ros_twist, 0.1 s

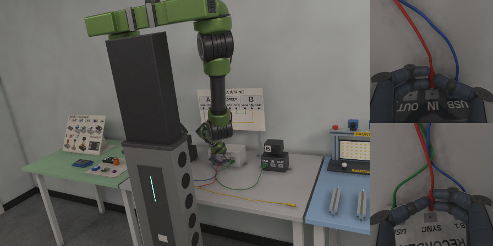R 438 7 784, 19 11 -98, -12 99 8, 5, tips 0 -11 128, 12 11 131, -12 10 131. L 436 295 784, 17 3 -98, 11 99 5, 5, tips 0 12 128, 12 -11 131, -12 -10 131. Base. Camera -1035 -763 1576, 80 53 -29, 51 -85 -15

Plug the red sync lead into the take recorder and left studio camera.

right_twist: {linear: {x: 0.036, y: -0.004, z: 0.003}, angular: {x: -0.05, y: 0.08, z: -0.09}}
right_gripper: {position: 0.000}
right_thumb: {thumb_x: 0.000, thumb_y: 0.000, thumb_z: 0.000}
right_index: {index_x: 0.000, index_y: 0.000, index_z: 0.000}
right_middle: {middle_x: 0.000, middle_y: 0.000, middle_z: 0.000}
left_twist: {linear: {x: 0.035, y: -0.002, z: 0.003}, angular: {x: 0.00, y: 0.00, z: 0.00}}
left_gripper: {position: 0.000}
left_thumb: {thumb_x: 0.000, thumb_y: 0.000, thumb_z: 0.000}
left_index: {index_x: 0.000, index_y: 0.000, index_z: 0.000}
left_middle: {middle_x: 0.000, middle_y: 0.000, middle_z: 0.000}
cmd_vel: {linear: {x: 0.000, y: 0.000}, angular: {z: 0.00}}
